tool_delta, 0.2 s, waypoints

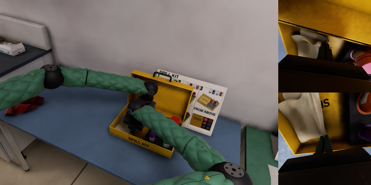R 15 823 710, -5 99 16, 90 11 -42, 4. L 68 822 832, -14 99 -4, 91 11 -41, 3. Base. Camera 1634, 4 61 79, 100 -6 0

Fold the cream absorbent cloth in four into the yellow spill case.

R497514518498500500496 L502514518497501500503 B500500500
